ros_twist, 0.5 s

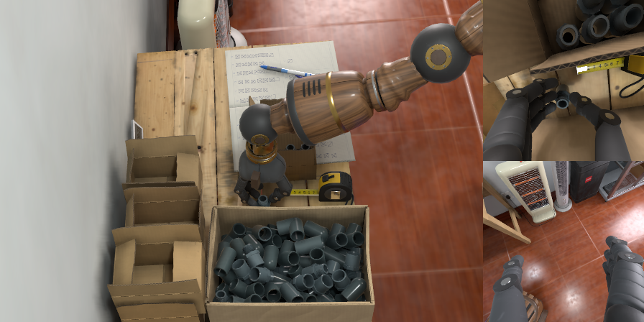R 557 -246 212, 55 24 -80, 39 -92 -1, 126, tips 0 -75 145, 23 74 147, 0 74 147, -23 74 147. L 431 706 47, 0 0 -100, -91 -42 0, 19, tips 0 18 145, 23 -18 147, 0 -18 147, -23 -18 147. Camera -217 1347 1434, 43 -39 -81, -73 -68 -6

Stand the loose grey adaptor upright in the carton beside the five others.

right_twist: {linear: {x: 0.000, y: 0.000, z: 0.000}, angular: {x: 0.00, y: 0.00, z: 0.00}}
right_gripper: {position: 0.126}
right_thumb: {thumb_x: 0.000, thumb_y: 0.000, thumb_z: 0.000}
right_index: {index_x: 0.000, index_y: 0.000, index_z: 0.000}
right_middle: {middle_x: 0.000, middle_y: 0.000, middle_z: 0.000}
right_ring: {ring_x: 0.000, ring_y: 0.000, ring_z: 0.000}
left_twist: {linear: {x: 0.000, y: 0.000, z: 0.000}, angular: {x: 0.00, y: 0.00, z: 0.00}}
left_gripper: {position: 0.005}
left_thumb: {thumb_x: 0.000, thumb_y: -0.011, thumb_z: -0.003}
left_index: {index_x: 0.000, index_y: 0.009, index_z: -0.003}
left_middle: {middle_x: 0.000, middle_y: 0.009, middle_z: -0.003}
left_ring: {ring_x: 0.000, ring_y: 0.009, ring_z: -0.003}
